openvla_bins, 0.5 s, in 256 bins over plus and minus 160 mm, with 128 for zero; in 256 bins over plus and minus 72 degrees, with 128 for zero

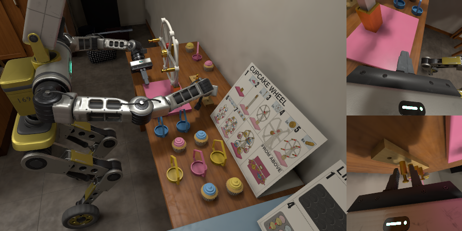R 160 -119 1163, 15 -2 99, -98 -16 15, 28. L -136 -169 1202, 33 93 -16, -92 28 -28, 0. Base. Camera 768, 0 -72 -70

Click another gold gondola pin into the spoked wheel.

129 128 130 128 128 127 0 128 128 128 128 128 128 1 128 128 128
